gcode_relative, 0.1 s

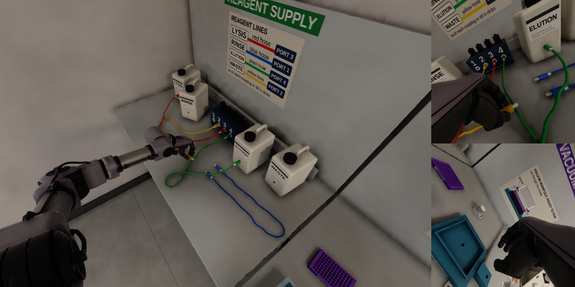R 419 -380 1014, 25 -37 -89, 96 20 18, 23, tips 15 28 124, 22 66 126, 5 66 125, -11 40 66, -27 37 59. L 448 613 900, 7 -14 -99, -96 -26 -4, 8, tips 15 -36 124, 22 -59 125, 5 -59 125, -12 -42 56, -28 -39 51. Base. Head 54 48. Camera 206 64 1639, 39 54 -74, 81 -59 0

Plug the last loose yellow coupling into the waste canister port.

T1 G91 G1 X0.0 Y0.0 Z0.0 A0.0 B0.0 C0.0 S23.0
T2 G91 G1 X0.9 Y-17.8 Z2.8 A-0.1 B0.5 C3.2 S0.0
